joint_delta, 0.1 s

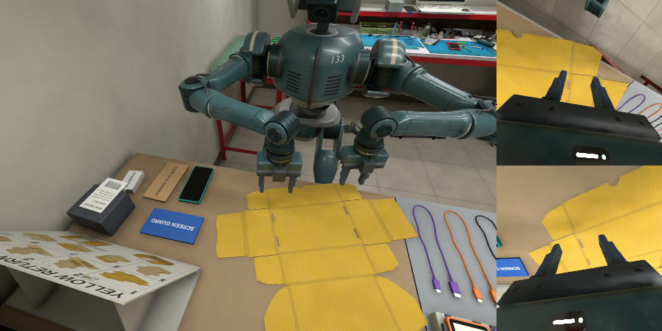R joints 90 21 -86 88 -90 94 -125, 479 -52 95, 0 0 -100, -22 98 0, 70. L joints 85 47 -83 120 -91 94 -91, 380 162 76, -1 0 -100, -27 96 0, 46. Torso joints 304. Base. Camera 901 -9 606, -68 -20 -71, -26 97 -2

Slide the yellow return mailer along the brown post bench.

R490390488341479479408500 L481517490511478485523465 B500500500
